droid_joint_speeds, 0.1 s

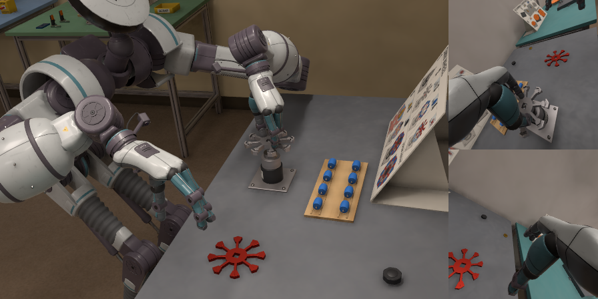R joints 65 85 -11 135 52 -77 55, 641 -417 201, 31 -12 -94, 94 -14 32, 119, tips 21 -14 152, 30 130 154, 6 130 155. L joints 100 36 -48 130 60 -96 41, 614 12 136, 2 -1 -100, -81 59 -2, 28, tips 22 -24 153, 23 -89 155, 9 -55 78. Torso joints 286. Camera 1196 -1034 815, -49 71 -50, 85 50 -13

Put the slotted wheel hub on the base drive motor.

[0.00, 0.00, 0.00, 0.00, 0.00, 0.00, 0.00, 0.00, 0.000, 0.000, 0.000, 0.000, 0.000, 0.000, 0.000, 0.000, 0.000, -0.04, 0.01, -0.01, 0.01, -0.04, 0.03, -0.01, 0.89, 0.000, 0.000, 0.000, 0.000, 0.000, 0.000, 0.000, 0.000, 0.000, 0.000]
